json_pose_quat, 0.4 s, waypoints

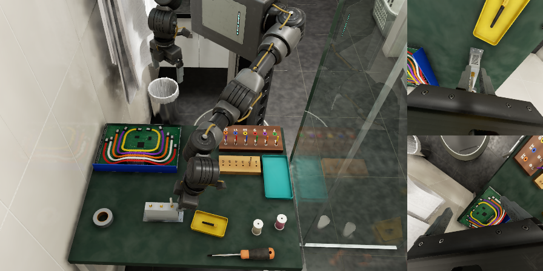R 456 12 236, 0 0 -100, 0 100 0, 110. L 761 355 93, 19 -28 -94, 80 60 -1, 20. Camera 1111 763 1077, -47 -42 -77, -66 75 0
{"right": {"position": [0.456, 0.012, 0.236], "rotation": [0.000, 0.000, -1.000, 0.000], "gripper": 0.110}, "left": {"position": [0.761, 0.355, 0.093], "rotation": [0.150, 0.440, 0.882, -0.082], "gripper": 0.020}}

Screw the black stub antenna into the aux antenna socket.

{"left": {"position": [0.742, 0.387, 0.088], "rotation": [0.111, 0.141, 0.983, -0.031]}}
